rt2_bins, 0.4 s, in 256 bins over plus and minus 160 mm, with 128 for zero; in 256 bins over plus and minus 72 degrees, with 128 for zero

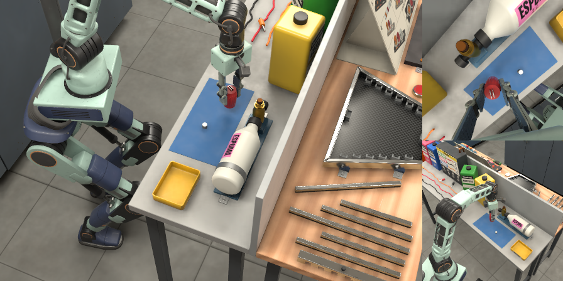R 479 -101 79, 0 -1 -100, -73 -69 1, 36. Base. Camera 515 -1156 1278, -5 59 -80, 100 8 -1

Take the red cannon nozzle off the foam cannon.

0 126 129 102 128 128 130 255 128 128 128
